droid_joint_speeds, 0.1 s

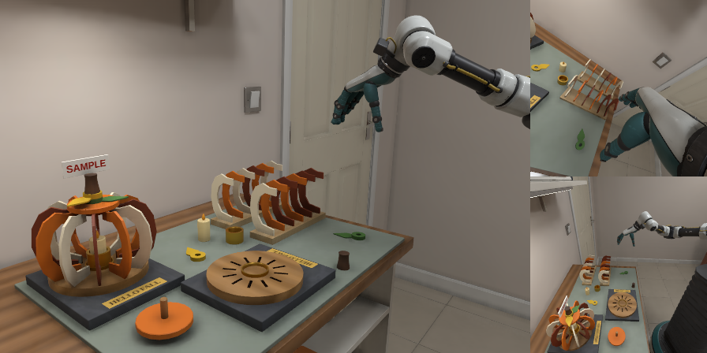R joints 15 68 113 47 -84 46, 466 -496 297, 6 0 -100, 89 -45 5, 96, tips 15 -12 123, 21 106 124, 4 106 125, -13 107 122, -28 104 102. Torso joints 449. Base. Camera 374 507 422, 29 -92 -25, -95 -30 1

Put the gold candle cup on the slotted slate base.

[-0.08, -0.49, -0.13, -0.56, -0.20, 0.02, 0.00, 0.000, 0.000, 0.000, 0.000, 0.000, 0.000, 0.000, 0.000, 0.000, 0.000, 0.000, 0.000, 0.000, 0.000, 0.000, 0.000, 0.000, 0.000, 0.00]
